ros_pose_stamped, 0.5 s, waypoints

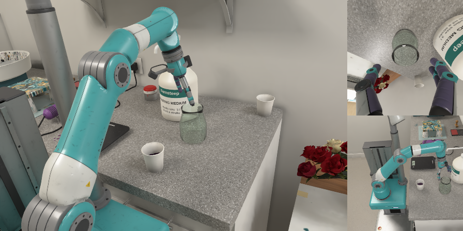R 71 496 172, 19 18 -97, -67 74 0, 96, tips 0 -56 122, 10 55 123, -10 55 123. Camera 446 -179 515, -47 74 -47, 86 50 -7
pose: {position: {x: 0.0710, y: 0.4964, z: 0.1717}, orientation: {x: -0.358, y: 0.925, z: 0.049, w: 0.120}}
gripper: {position: 0.0961}
thumb: {thumb_x: 0.0000, thumb_y: -0.0559, thumb_z: 0.1224}
index: {index_x: 0.0097, index_y: 0.0546, index_z: 0.1231}
middle: {middle_x: -0.0097, middle_y: 0.0546, middle_z: 0.1231}

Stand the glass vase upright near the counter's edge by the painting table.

pose: {position: {x: 0.0779, y: 0.5037, z: 0.1353}, orientation: {x: -0.355, y: 0.926, z: 0.044, w: 0.123}}
gripper: {position: 0.0916}
thumb: {thumb_x: 0.0000, thumb_y: -0.0519, thumb_z: 0.1224}
index: {index_x: 0.0097, index_y: 0.0506, index_z: 0.1231}
middle: {middle_x: -0.0097, middle_y: 0.0507, middle_z: 0.1231}
